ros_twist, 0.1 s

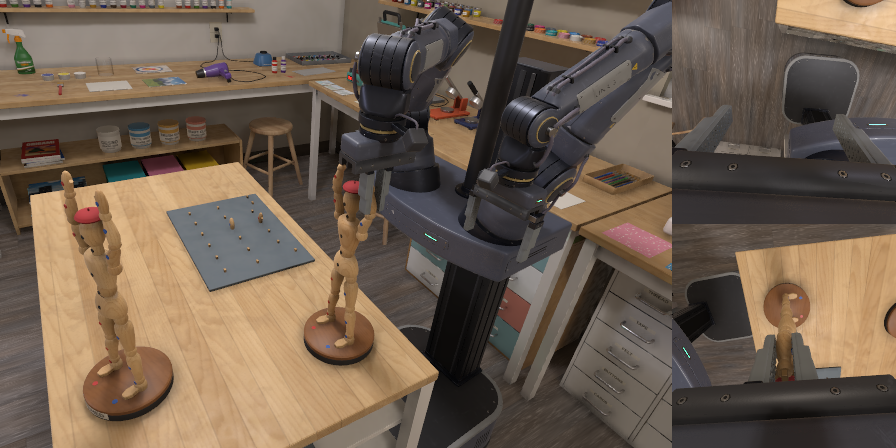R 471 161 353, -1 -1 -100, 100 -9 -1, 16. L 240 256 265, 0 0 -100, 0 -100 0, 110. Base. Camera 919 642 707, -53 -67 -52, -81 58 7

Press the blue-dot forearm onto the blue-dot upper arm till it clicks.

right_twist: {linear: {x: -0.002, y: 0.006, z: -0.037}, angular: {x: 0.00, y: 0.00, z: 0.00}}
right_gripper: {position: 0.000}
left_twist: {linear: {x: 0.000, y: 0.000, z: 0.000}, angular: {x: 0.00, y: 0.00, z: 0.00}}
left_gripper: {position: 0.110}
cmd_vel: {linear: {x: 0.000, y: 0.000}, angular: {z: 0.00}}
